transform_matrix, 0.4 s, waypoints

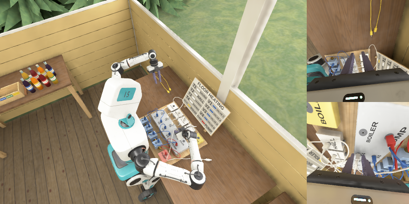R 419 -42 72, 0 64 -77, -100 -1 0, 30. L 481 379 242, 0 -25 -97, 100 0 0, 30. Base. Camera 28 -599 1383, 22 56 -80, 88 -46 -8
right matrix: 0.007 -1.000 -0.001 0.419 -0.765 -0.006 0.644 -0.042 -0.644 -0.004 -0.765 0.072; gripper: 0.030
left matrix: -0.001 1.000 -0.002 0.481 0.969 0.000 -0.248 0.379 -0.248 -0.002 -0.969 0.242; gripper: 0.030
base: 0.000 0.000 0.000

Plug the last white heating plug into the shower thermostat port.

right matrix: 0.011 -1.000 0.002 0.427 -0.798 -0.007 0.603 -0.118 -0.603 -0.008 -0.798 0.192
left matrix: 0.000 1.000 -0.002 0.481 0.969 0.000 -0.248 0.378 -0.248 -0.002 -0.969 0.241
